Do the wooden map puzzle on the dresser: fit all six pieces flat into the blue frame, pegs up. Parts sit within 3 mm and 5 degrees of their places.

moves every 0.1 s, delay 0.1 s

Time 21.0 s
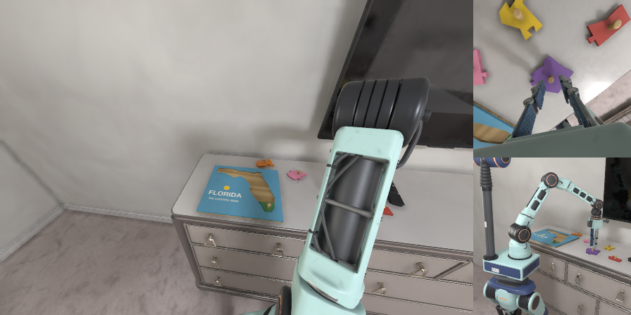C535 R607622360500600500577500437036e550517303

R500510502
R500507501
R500504500
hold
hold
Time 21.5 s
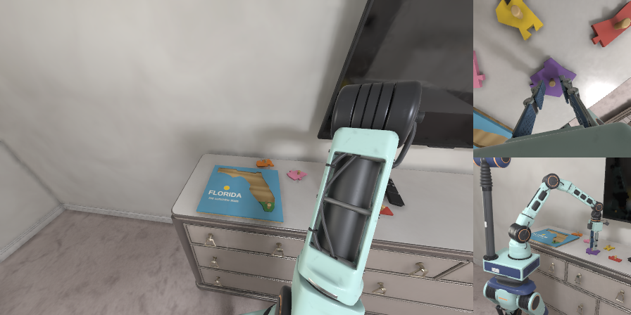C535 R607626360500600500578500437036e551518305

hold
hold
hold
R500500500500500500464
hold
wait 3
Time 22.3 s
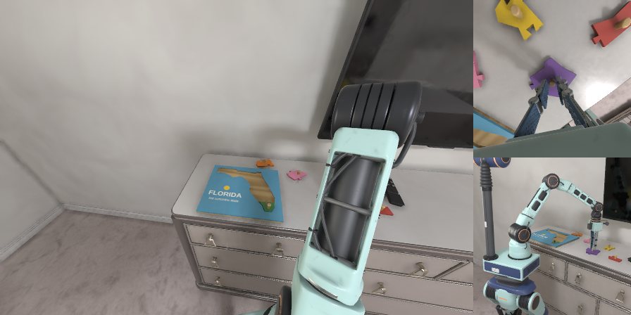C535 R607626360500600500577500437015e551518305

hold
R500497500
R500492500
R498483501
R495473503
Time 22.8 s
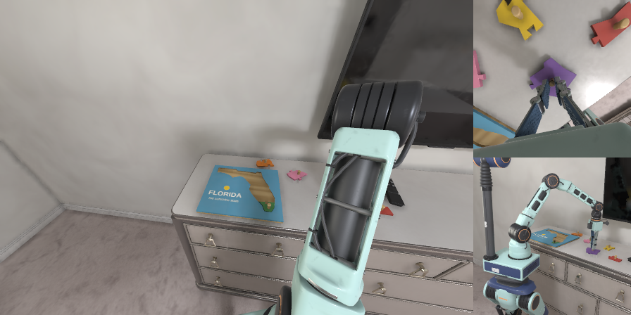C535 R607624360500600500577500437014e550517304

R484473508500499500500
R469483514
R456494520499498500500
R446498525500497500500
R442500526500497500500
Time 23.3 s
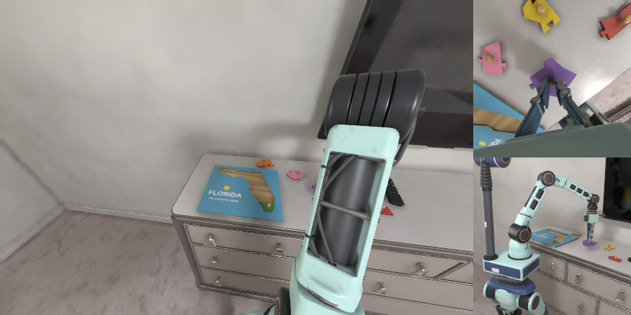C535 R594614366500600500579500438014e544514301

R441500526500497501500
R442499527500498501500
R442499527500498501500
R440500527500497501500
R440500527500497501500
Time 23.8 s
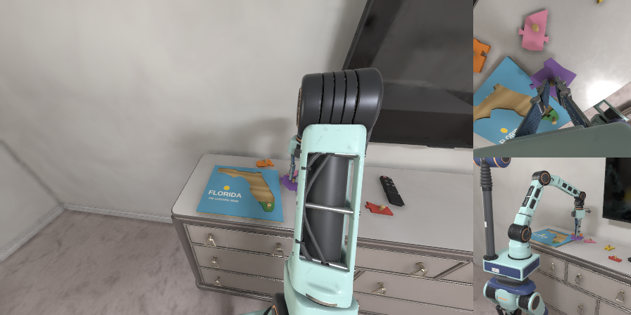C535 R561614381500600500581500442014e533514304

R443500527500497500500
R444500526
R451500522501498501500
R462500517501498501500
R475502512
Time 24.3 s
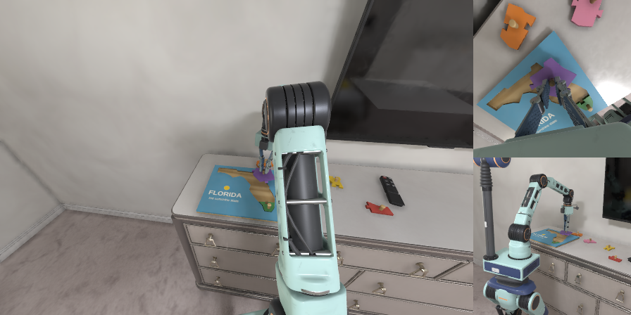C535 R531614395500600499584500446014e523520311

R487508506
R495512502
R499513500
R500511500
R500507500
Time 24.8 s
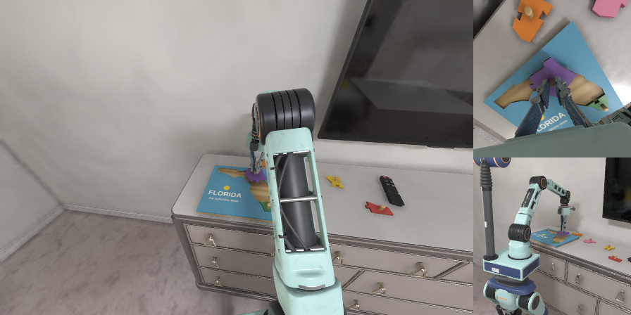C535 R523618398499600499585501447014e520523315

R500503500
hold
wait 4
R500500500
R499501499500499499500
R498502499
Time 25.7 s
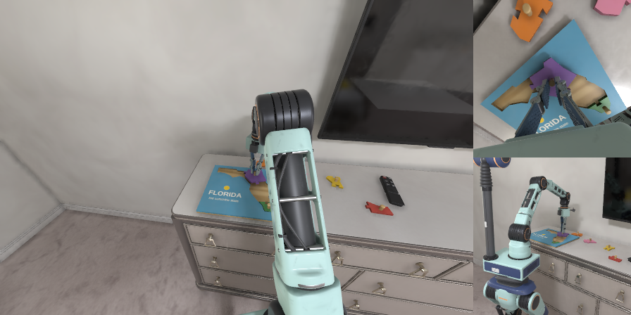C535 R523620398499600500585501447014e520523315

R499502500
R500503500
R501504500
R500505500
R500505500
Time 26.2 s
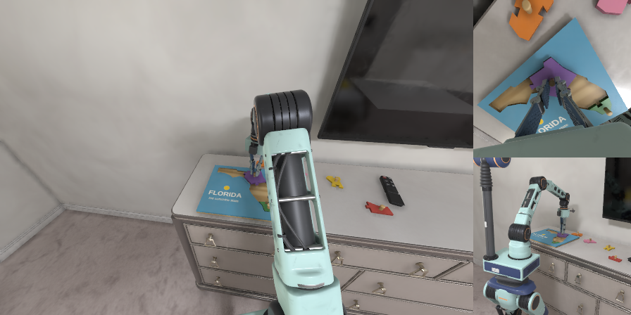C535 R523622398500600499585500447014e520523315

R500505500
R500504500
R500503500
hold
hold
R500500500
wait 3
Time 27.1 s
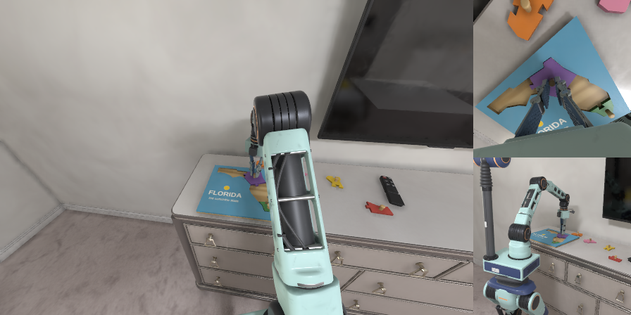C535 R523624398500600500585500448014e519524316

R500500500500500500521
hold
hold
hold
hold
hold
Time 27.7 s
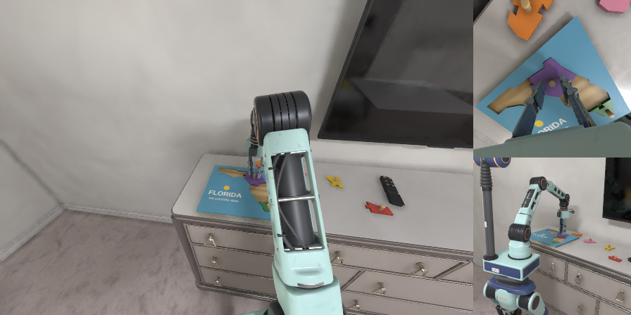C535 R523624398500600500585500448036e519524316

R500499500
R500495500
R501488500
R505478500
R514476499501500499500
R530485497501499499500
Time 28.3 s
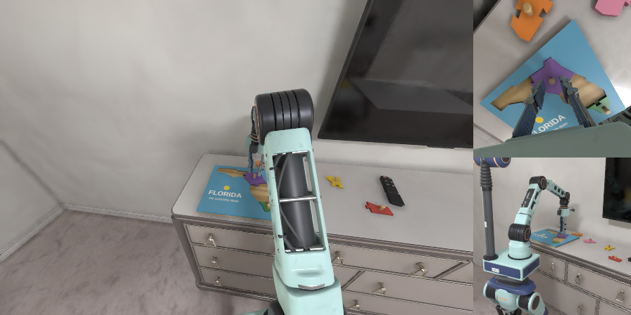C535 R524618398500600500585500448036e520522314

R544494496502499499500
R555499496503499499500
R559501495503498498500
R563502494503499498500
R562502495503499498500
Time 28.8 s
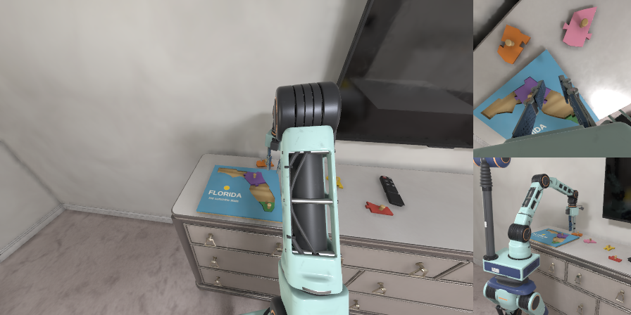C535 R548614396502600504586500449036e529519311

R561501495503499498500
R562502494503499498500
R561502495504498498500
R562501495504498498500
R561501495504499498500
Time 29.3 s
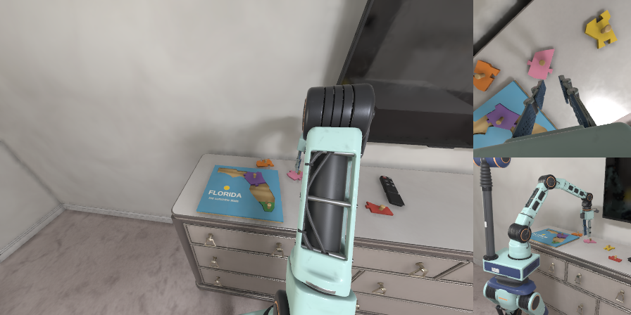C535 R583615393505599510588500452036e542520311

R561502495503499497500
R558502495503499498500
R553503496503499498500
R543506497503499498500
R530508499
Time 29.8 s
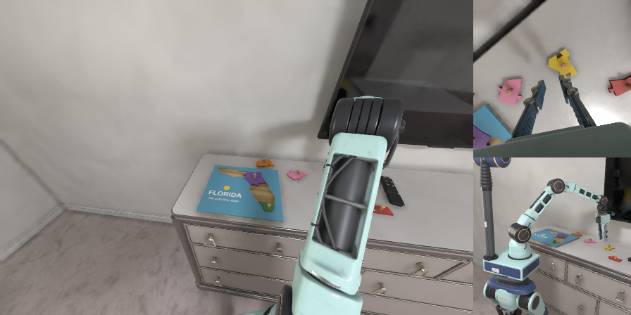C535 R615616390508598516589501454036e556526312

R518510501501500499500
R508510502501500499500
R502507501
hold
hold
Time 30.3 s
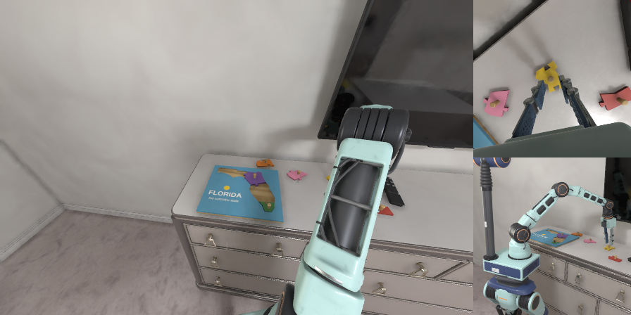C535 R625621390509598518589500454036e562530314

hold
R500503502
R501507503
R501510504
R501511504
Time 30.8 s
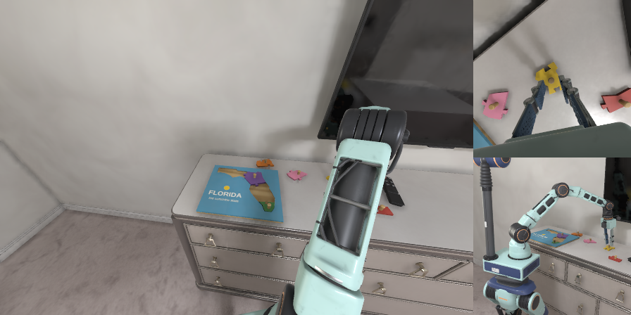C535 R625623391509598518589500454036e562530314

R501508503
R500504502
R500501501
hold
hold
hold
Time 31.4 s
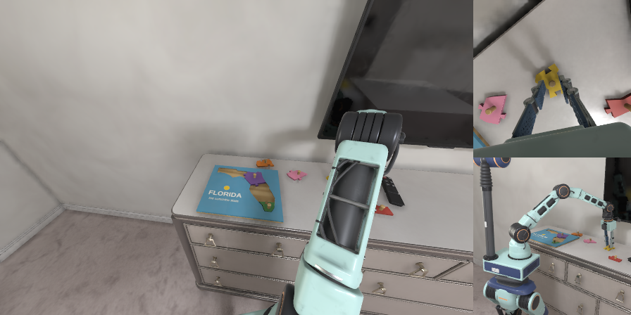C535 R625626392509598519589500454036e563532316

hold
R500500500500500500464
hold
hold
hold
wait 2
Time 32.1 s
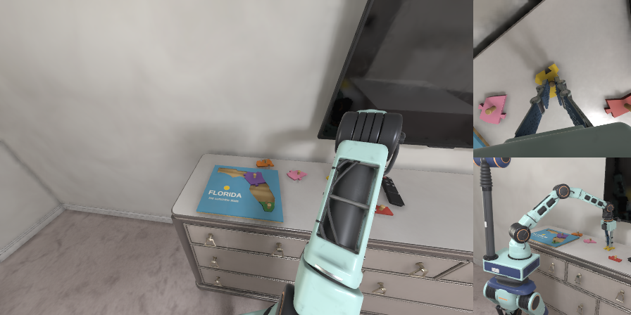C535 R625626392509598519589500454014e563532316

R500497499
R499492498
R496484497500499500500
R492474496500498500500
R480474498500493500500
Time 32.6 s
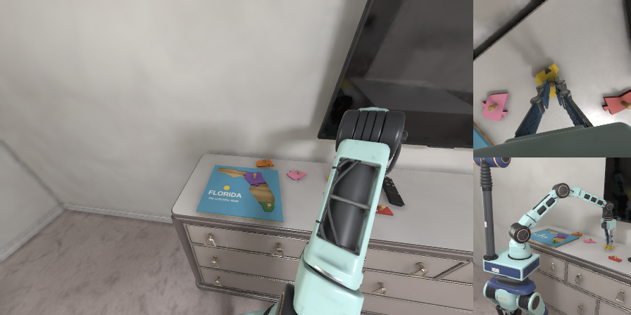C535 R624621391509598519589500455014e561529313

R464483501500487500500
R449493506499482500500
R440497508499479500500
R437499508499477501500
R435500509500476501500
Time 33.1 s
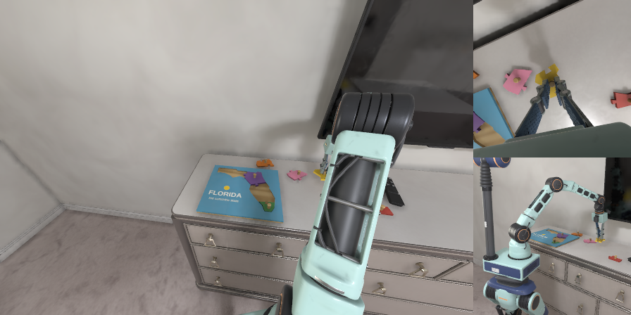C535 R603614393505598520598499479014e553521308

R434500509500476501500
R435499508499476501500
R436499508499476501500
R435500509500476501500
R436500509500476500500
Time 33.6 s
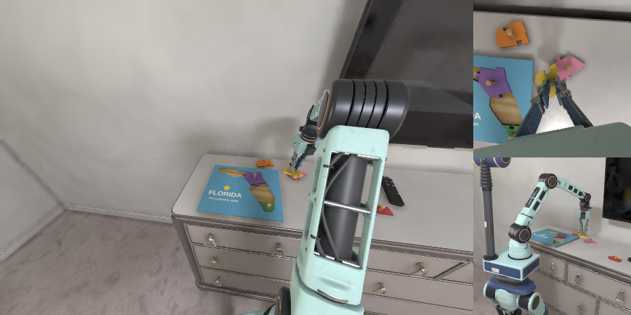C535 R567614398495598520597500525014e544517306

R435499509500476500500
R435499509500477501500
R435500509500476501500
R436500508500476501500
R438500508500478501500
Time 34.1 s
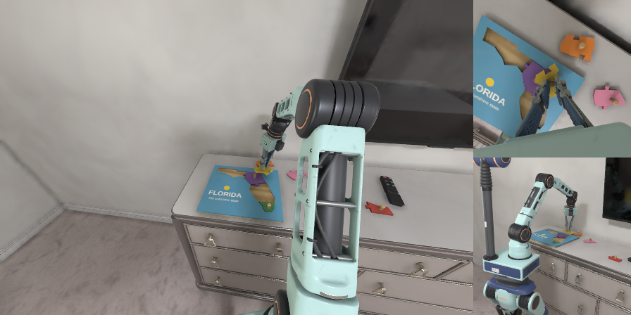C535 R531614403487598515576500566014e536518309

R446500507500481500500
R459500506500485500500
R473502503500489501500
R486507502501494501500
R494512501
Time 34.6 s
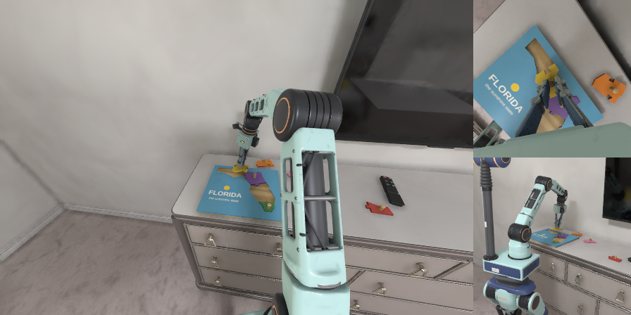C535 R505614406483598509550500587014e530523316

R498514500
R500511500
R500507500
hold
hold
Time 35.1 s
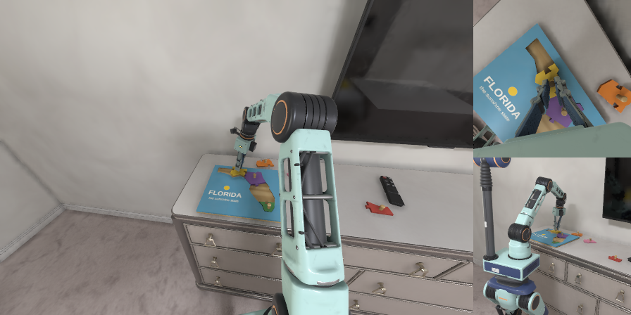C535 R503620406482598510549500587014e530524317

hold
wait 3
R501501500
R501503500
R501505500
R501506500
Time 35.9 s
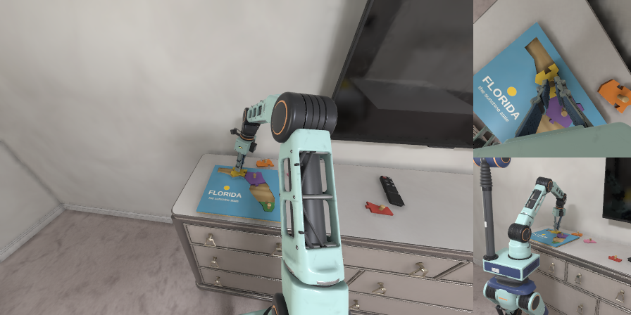C535 R503621406482598510549500587014e530524317

R500506500
R500505500
R500504500
R500504500
R500503500
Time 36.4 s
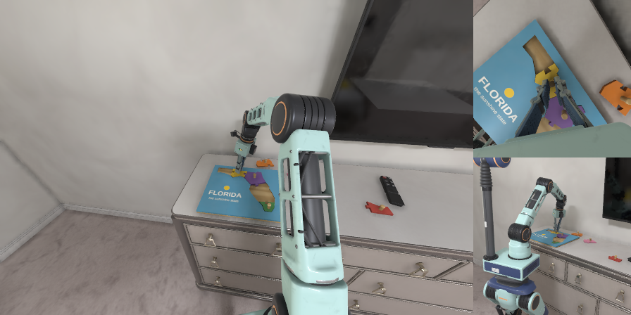C535 R503624406482598510549500587014e530525318

hold
hold
R500500500
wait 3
R500500500500500500522
hold
hold
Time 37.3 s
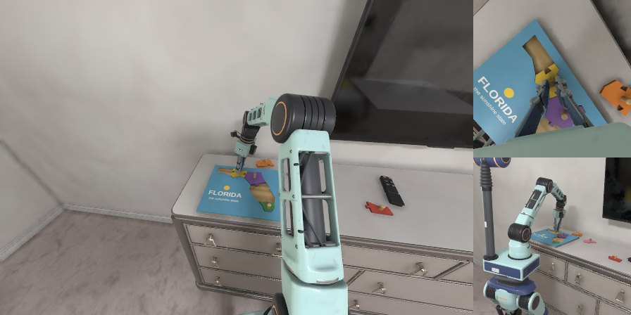C535 R503624406482598510549500587021e530525318

hold
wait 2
R500499500
R501495499
R504488499500501500500
R508479500500504500500
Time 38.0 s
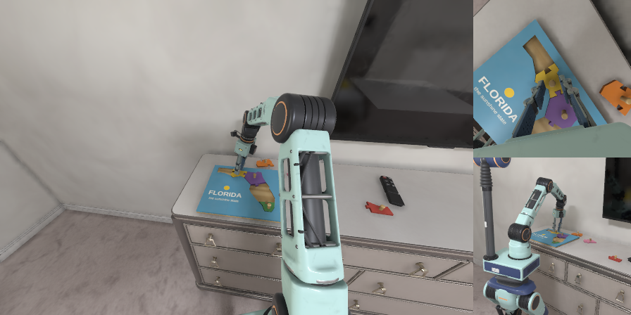C535 R504622406482598510549500587036e530524317

R516477505500510500500
R527485514500520500500
R536495523500530500500
R543501529500537500500
R547502531500541500500
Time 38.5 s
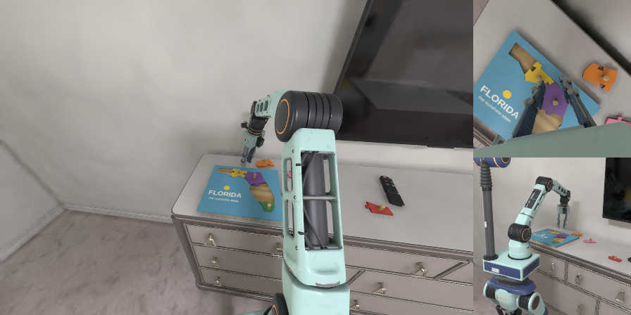C535 R515615412486598515572500569036e531524317

R547503531500541500500
R543504529501538499500
R533507524501530499500
R523509517501521499500
R514511511501511499500
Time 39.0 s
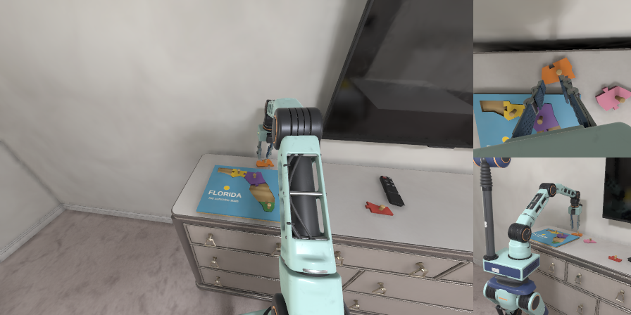C535 R538617427498598520600501506036e532534327

R506510506501505500500
R502507503
hold
hold
hold
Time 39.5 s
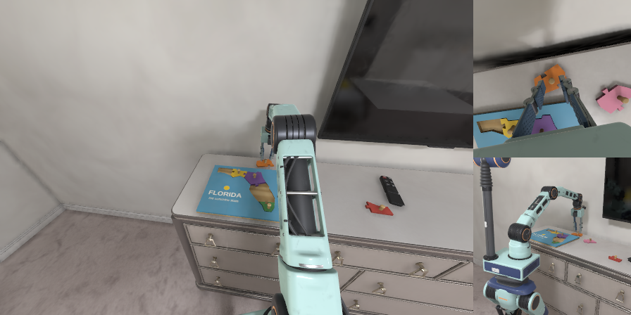C535 R542621431501598521600501494036e532539330

R500504501
R500507502
R499510503
R499511503
R500509502
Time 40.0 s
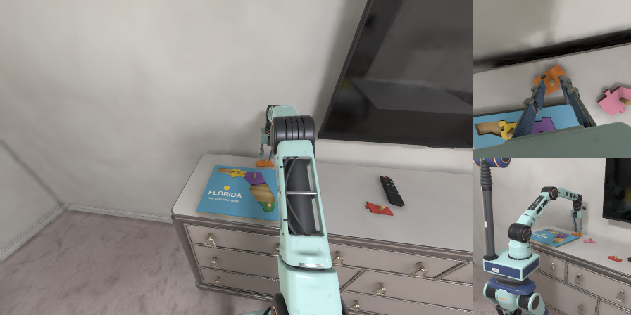C535 R542623431501598521600500494036e532540331

R500505501
hold
hold
hold
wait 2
R501500500500500500464
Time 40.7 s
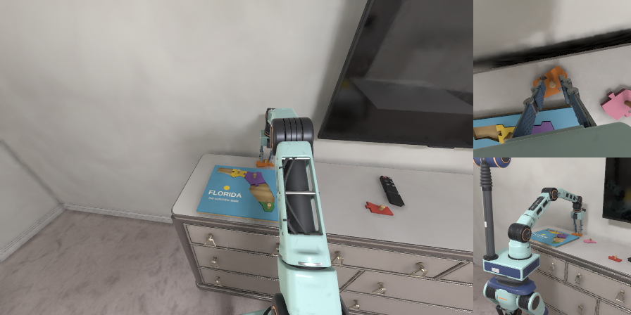C535 R542626432501598521600500494036e532541332

hold
hold
hold
hold
hold
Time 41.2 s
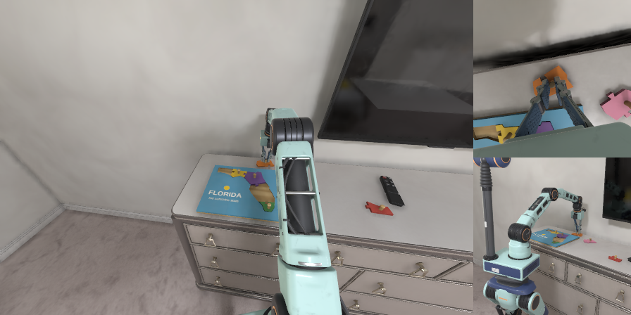C535 R542626432501598521600500494014e532541332

R500497500
R500492499
R499483495
R498474489
R496474480
R492483469499501500500
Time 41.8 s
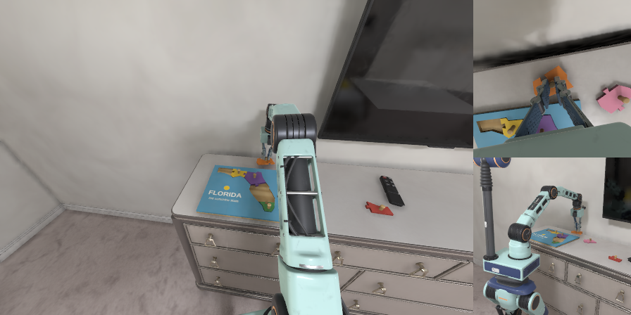C535 R542619429501598521600500494014e532537328

R489493460
R487497453499501500500
R486498448499502500500
R486499448
R487500449498502500500
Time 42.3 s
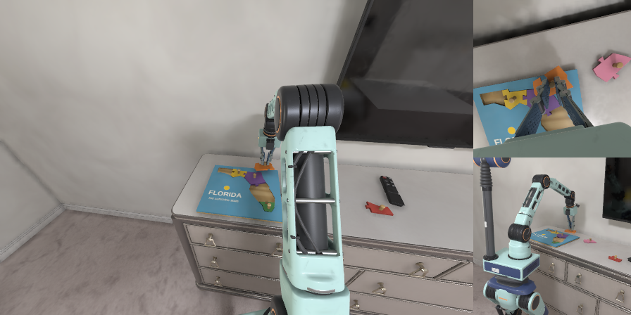C535 R535614404501598522600500492014e527515305

R487500451
R489499457
R491499466499501500500
R494503478
R497508489
